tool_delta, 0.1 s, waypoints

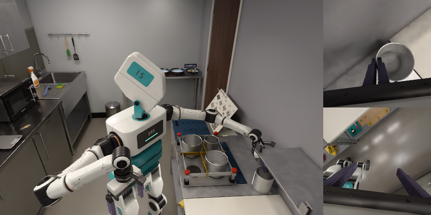R -141 736 523, 0 100 0, -66 0 -75, 128. L 655 950 921, 37 91 -20, -46 0 -89, 6. Base. Camera 1046, 0 47 88, 100 1 0

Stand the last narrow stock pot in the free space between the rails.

R500500500 L500498499500500499494 B500500500
